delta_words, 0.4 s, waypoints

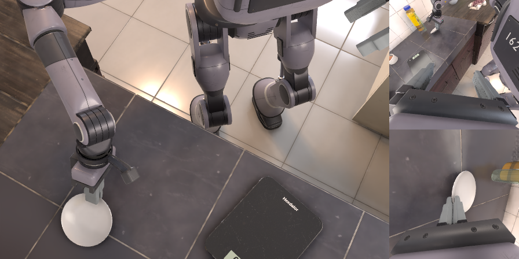R -217 950 223, -16 90 -41, -33 -44 -84, 5. L 315 731 493, -76 61 -21, 0 33 94, 94. Camera 1001, 0 93 37, 100 0 0

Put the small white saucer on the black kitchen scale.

R right 77 up 57 near 11 ccw 10 close 5 L right 0
